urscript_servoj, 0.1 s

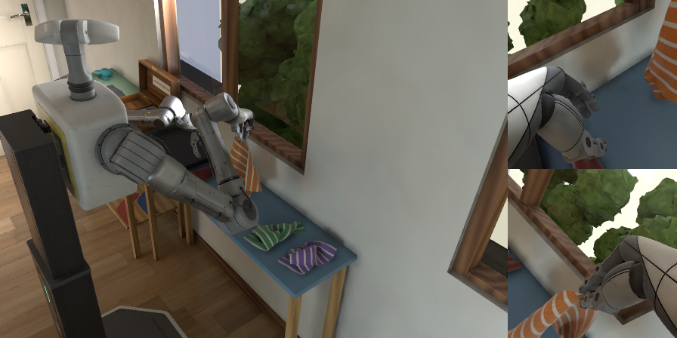R joints 40 16 -39 129 12 -104 42, 573 -15 323, 19 7 -98, 92 34 20, 0, tips 16 39 136, 26 52 135, 8 54 137, -11 46 60. L joints 17 51 -36 126 39 -61 50, 543 191 152, -9 -33 -94, -97 26 0, 40, tips 14 -23 134, 26 -79 135, 7 -79 135, -11 -44 71. Torso joints 812. Base. Camera -283 -1148 1137, 52 65 -56, 79 -61 3
servoj([0.6950, 0.2727, -0.6786, 2.2523, 0.2144, -1.8125, 0.7315]) # right
rq_move(255) # right
set_thumb([0.016, 0.039, 0.136]) # right
set_index([0.026, 0.052, 0.135]) # right
set_middle([0.008, 0.054, 0.137]) # right
set_ring([-0.011, 0.046, 0.060]) # right
servoj([0.3049, 0.8891, -0.6319, 2.2007, 0.6866, -1.0590, 0.8690]) # left
rq_move(157) # left
set_thumb([0.014, -0.023, 0.134]) # left
set_index([0.026, -0.079, 0.135]) # left
set_middle([0.007, -0.079, 0.135]) # left
set_ring([-0.011, -0.044, 0.071]) # left
set_torso([0.812])
set_base([0.000, 0.000, 0.0000])

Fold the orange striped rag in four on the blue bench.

rq_move(254) # right
set_thumb([0.018, 0.058, 0.130]) # right
set_index([0.023, 0.045, 0.133]) # right
set_middle([0.006, 0.045, 0.132]) # right
rq_move(156) # left
set_thumb([0.014, -0.022, 0.134]) # left
set_index([0.026, -0.079, 0.136]) # left
set_base([0.000, 0.000, -0.0005])
